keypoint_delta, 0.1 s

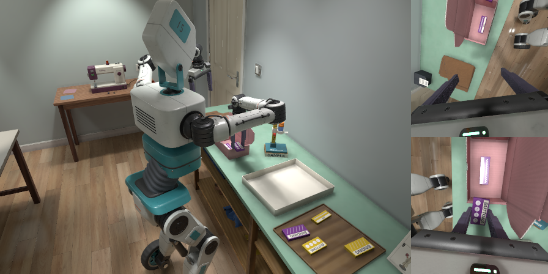R 157 799 1330, 0 100 -1, 96 0 29, 45. L -30 596 1589, 11 99 11, -67 16 -73, 128. Base. Camera 896, -1 49 87, 100 2 0

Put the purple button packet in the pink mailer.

R482500548506500499494500505 L500500500500500500500500500 B500500500
